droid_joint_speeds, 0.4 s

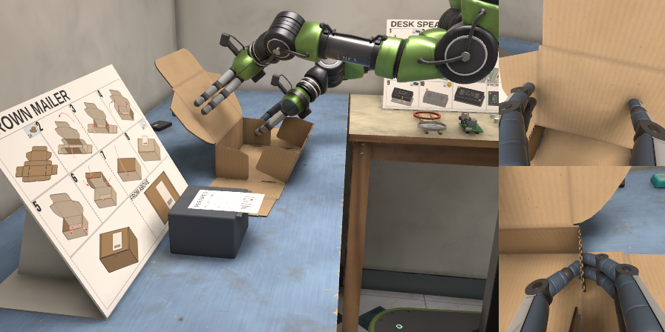R joints -9 -10 90 54 -40 52, 552 -112 844, 75 -3 -66, -4 -100 0, 0, tips 0 -6 144, 12 9 146, -12 8 146. L joints -17 6 93 35 -47 78, 654 30 963, 76 2 -65, 2 -100 0, 126, tips 0 77 145, 12 -74 146, -12 -74 147. Torso joints 722. Base. Camera 431 1221 1252, 10 -93 -35, -99 -11 -1

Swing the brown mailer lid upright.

[0.00, 0.00, 0.00, 0.00, 0.00, 0.00, 1.00, 0.000, 0.000, 0.000, 0.000, 0.000, 0.000, 0.000, 0.000, 0.000, -0.10, -0.38, 0.56, -0.21, -0.21, 0.35, 0.00, 0.000, -0.002, 0.003, 0.000, 0.000, 0.000, 0.000, 0.000, 0.000, 0.000, 0.000, 0.000, 0.000]
